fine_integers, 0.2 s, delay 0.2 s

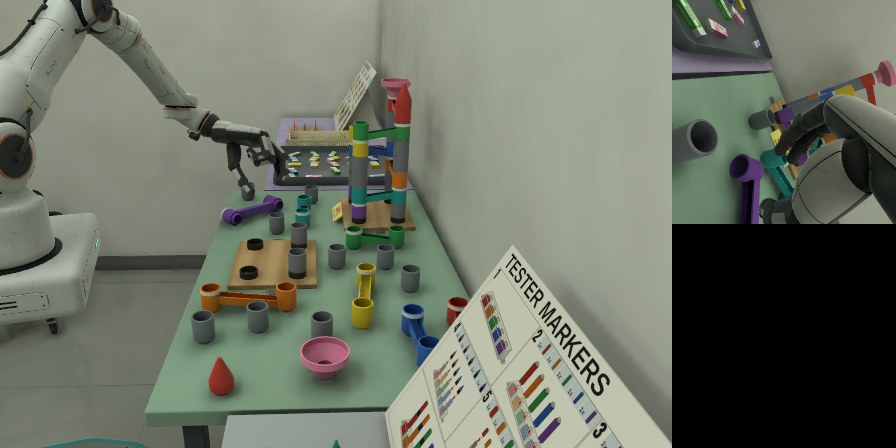R 572 439 81, 26 -47 -85, 97 11 23, 60, tips 21 26 177, 34 107 178, 9 107 178, -14 57 94, -30 55 84. Base. Camera 359 -988 556, 26 89 -38, 96 -28 0
57184,43863,8055,17830,18862,-2297,6003,2119,2580,17668,3356,10713,17831,900,10715,17811,-1389,5700,9372,-2992,5546,8429,0,0,0

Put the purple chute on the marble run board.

58363,45176,8373,14086,20357,-3871,6002,2131,2556,17669,3354,10655,17828,897,10655,17807,-1396,5682,9327,-2983,5552,8404,-9,28,0
